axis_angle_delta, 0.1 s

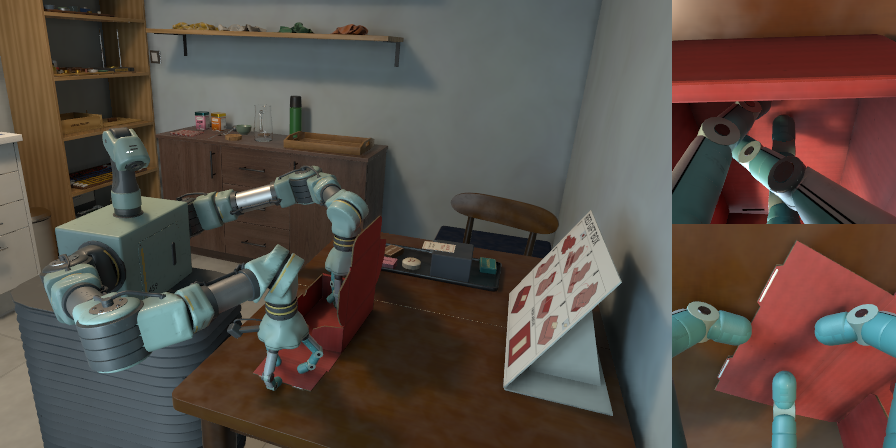R 500 -191 2, 1 11 -99, 13 99 11, 46, tips 0 -32 132, 27 15 133, -26 16 133. L 546 81 25, 0 0 -100, 93 36 0, 28, tips 0 -34 130, 13 -12 154, -12 -7 154. Base. Camera 793 -962 620, -24 91 -34, 96 27 4

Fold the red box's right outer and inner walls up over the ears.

right position: 0.1 0.6 0.1; rotation: 0.99 -0.13 0.05 4.5; gripper: 4.6; thumb: 0.0 0.2 0.1; index: 0.0 0.0 0.0; middle: 0.0 0.0 0.0
left position: 0.0 0.1 -1.6; gripper: 4.4; thumb: 0.0 0.0 0.0; index: 1.4 -0.9 0.3; middle: -0.8 -0.1 0.1
base: 0.0 0.0 0.0
